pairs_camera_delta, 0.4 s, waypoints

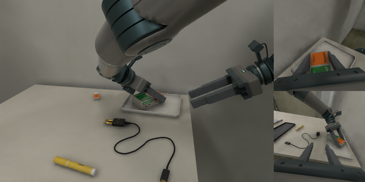R 176 23 583, -87 38 33, 16 -41 90, 54. L 79 19 786, 65 38 66, 57 33 -75, 70. Camera 372, -1 -91 -41

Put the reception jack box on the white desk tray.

R: position x=+1 y=-1 z=+0 rotation rx=-0.2 ry=+0.0 rz=+0.0 | L: position x=-1 y=-3 z=-4 rotation rx=-0.2 ry=-0.2 rz=+0.0 grip=+26
